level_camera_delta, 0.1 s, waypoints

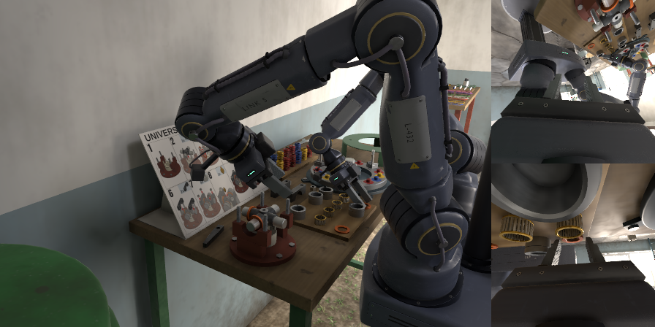R 367 496 1053, 58 71 -41, 57 0 82, 49. L 71 281 682, 65 67 36, -17 -33 93, 44. Base. Camera 1375, 0 34 94, 100 -1 0

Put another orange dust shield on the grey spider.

R500500500501500501500 L500500500501499500500 B501500500
